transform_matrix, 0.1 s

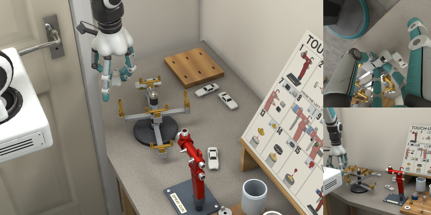R 394 119 148, 1 1 -100, 94 -34 1, 25, tips 0 -21 146, 92 -30 144, 11 17 146, -12 17 146, -91 -30 144. Base. Camera 68 -989 1030, 28 70 -66, 91 -41 -4
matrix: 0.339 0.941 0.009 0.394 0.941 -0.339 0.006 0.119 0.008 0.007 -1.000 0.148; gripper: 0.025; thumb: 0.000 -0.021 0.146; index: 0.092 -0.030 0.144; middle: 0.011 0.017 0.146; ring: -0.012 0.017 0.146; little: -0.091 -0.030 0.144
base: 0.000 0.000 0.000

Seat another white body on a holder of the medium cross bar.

matrix: 0.289 0.957 -0.004 0.387 0.957 -0.289 0.001 0.068 0.000 -0.004 -1.000 0.163; gripper: 0.010; thumb: 0.000 -0.011 0.142; index: 0.089 -0.029 0.146; middle: 0.009 0.009 0.142; ring: -0.010 0.011 0.143; little: -0.090 -0.029 0.145
